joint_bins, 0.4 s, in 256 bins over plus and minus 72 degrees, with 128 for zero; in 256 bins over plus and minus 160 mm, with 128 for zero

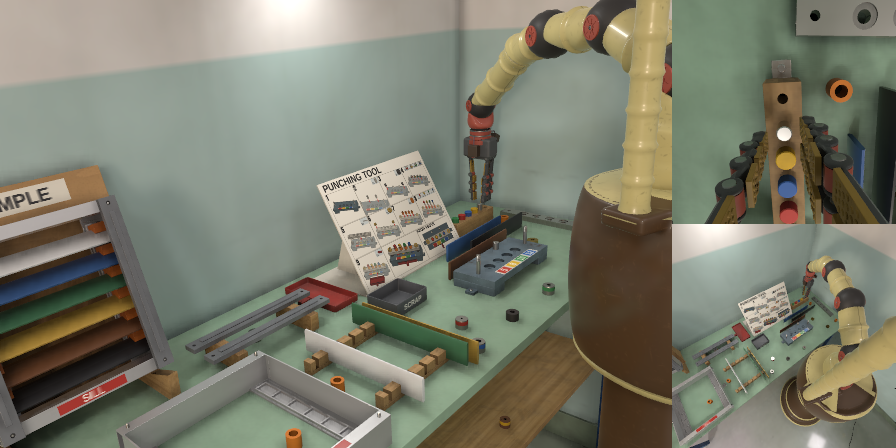R joints 13 69 16 41 0 55 -124, 811 -181 916, -1 1 -100, -94 -35 0, 30. Torso joints 410. Base. Camera -640 997 1483, 86 -40 -33, -44 -89 -7

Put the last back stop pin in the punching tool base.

128 131 128 126 128 127 128 57 128 128 128 128
